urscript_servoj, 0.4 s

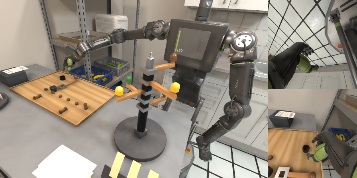R joints 26 74 -33 80 31 -67 120, 472 -674 923, 46 -9 -88, -15 -99 3, 31, tips 15 15 124, 15 78 125, 6 44 74, -10 40 66, -22 39 60. L joints 22 21 -119 43 68 -42 68, 43 283 462, -87 5 -49, -47 -40 79, 50, tips 15 -14 125, 21 -79 126, 4 -80 125, -12 -80 122, -28 -82 109. Torso joints 457. Base. Camera 885 217 1327, -70 -50 -51, -62 78 7
servoj([0.4512, 1.2980, -0.5831, 1.3907, 0.5417, -1.1630, 2.0931]) # right
rq_move(174) # right
set_thumb([0.015, 0.015, 0.124]) # right
set_index([0.015, 0.078, 0.125]) # right
set_middle([0.006, 0.044, 0.074]) # right
set_ring([-0.010, 0.040, 0.066]) # right
set_little([-0.022, 0.039, 0.060]) # right
servoj([0.3774, 0.3674, -2.0723, 0.7504, 1.1874, -0.7377, 1.1816]) # left
rq_move(122) # left
set_thumb([0.015, -0.014, 0.125]) # left
set_index([0.021, -0.079, 0.126]) # left
set_middle([0.004, -0.080, 0.125]) # left
set_ring([-0.012, -0.080, 0.122]) # left
set_little([-0.028, -0.082, 0.109]) # left
set_torso([0.457])
set_base([0.000, 0.000, 0.0000])

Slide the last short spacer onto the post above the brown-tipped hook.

servoj([0.4848, 1.2122, -0.5958, 1.2814, 0.4870, -1.1185, 2.0612]) # right
set_thumb([0.014, 0.015, 0.124]) # right
set_little([-0.021, 0.039, 0.059]) # right
rq_move(123) # left
set_thumb([0.015, -0.014, 0.124]) # left
set_middle([0.004, -0.079, 0.125]) # left
set_ring([-0.012, -0.079, 0.122]) # left
set_base([0.000, 0.000, -0.0003])
